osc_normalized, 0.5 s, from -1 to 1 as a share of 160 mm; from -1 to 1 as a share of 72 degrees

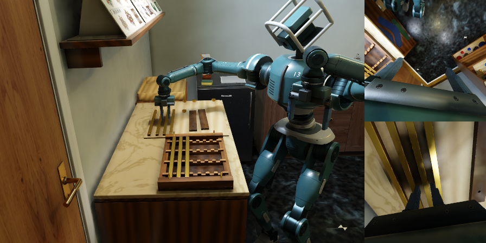R 393 -578 57, 0 0 -100, -77 64 0, 26. L 410 281 300, -1 0 -100, 0 100 0, 110. Base. Camera 1290 759 708, -56 -73 -39, -78 62 -4

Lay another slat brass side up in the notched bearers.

[-0.093, -0.109, -0.196, 0.000, 0.000, 0.000, 0.53, 0.000, 0.000, 0.000, 0.000, 0.000, 0.000, -1.00, 0.000, 0.000, 0.000]
